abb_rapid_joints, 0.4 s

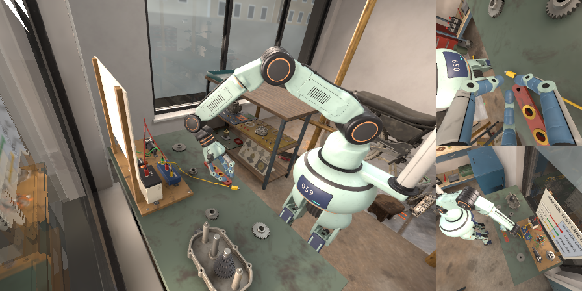R joints 40 55 82 20 80 16, 378 -227 60, -26 62 -74, 29 -68 -67, 23, tips 0 -19 146, 17 10 147, -17 10 146. Torso joints 321. Base. Camera 818 234 613, -53 -65 -55, -81 58 9
MoveAbsJ [40.0,55.0,81.5,19.9,80.5,15.8], vmax, fine, tool0;
g_MoveTo 23.0;
Set_thumb [0.0,-19.2,146.1];
Set_index [17.0,10.0,146.9];
Set_middle [-16.9,9.8,146.5];
Set_torso [320.6];
Set_base [0.0,0.0,0.0];

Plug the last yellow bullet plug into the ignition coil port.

MoveAbsJ [38.7,56.1,87.2,21.3,73.7,14.2], vmax, fine, tool0;
g_MoveTo 23.1;
Set_index [17.1,10.0,146.8];
Set_middle [-16.9,10.2,146.5];
